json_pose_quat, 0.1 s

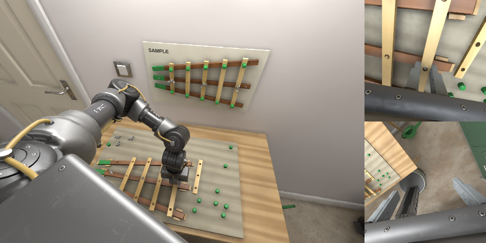R 453 -358 539, 0 0 -100, 0 -100 0, 110. L 361 235 57, 0 0 -100, 39 -92 0, 19. Base. Head 33 47. Camera 117 44 781, 58 37 -73, 54 -84 0
{"right": {"position": [0.453, -0.358, 0.539], "rotation": [0.000, 1.000, 0.000, 0.000], "gripper": 0.110}, "left": {"position": [0.361, 0.235, 0.057], "rotation": [0.000, 0.980, 0.201, 0.001], "gripper": 0.019}, "base": [0.000, 0.000, 0.000], "head": [0.572, 0.813]}

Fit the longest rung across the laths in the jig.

{"left": {"position": [0.362, 0.235, 0.043], "gripper": 0.000}}
